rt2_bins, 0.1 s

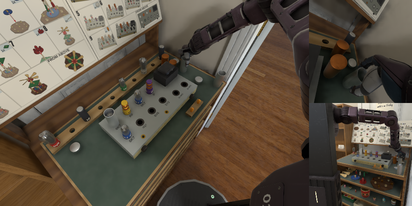R 295 -657 73, -1 1 -100, 45 -89 -1, 50, tips 13 8 105, 20 71 106, 5 71 106, -8 34 55, -18 33 50. Base. Camera 255 -15 614, 17 -54 -83, -96 -29 -1

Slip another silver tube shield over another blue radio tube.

0 128 128 128 128 128 128 104 128 130 128 128 126 128 128 126 128 128 128 128 128 128 128 128 128 128
